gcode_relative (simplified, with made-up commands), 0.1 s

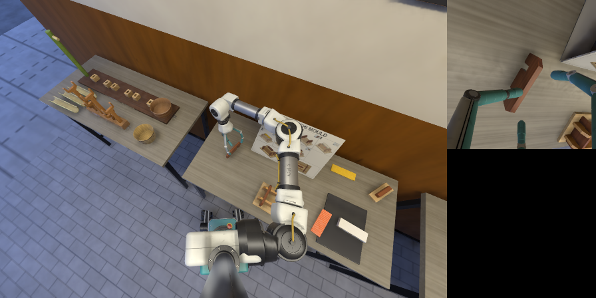R 551 -82 74, -25 -25 -93, -66 -66 36, 74, tips 0 -4 197, 54 31 200, -54 31 200. Base. Camera 82 -8 1017, 43 -2 -90, -5 -100 0

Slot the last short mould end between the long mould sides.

G91 G1 X0.1 Y0.1 Z-0.6 A0.0 B0.0 C0.0 S73.1
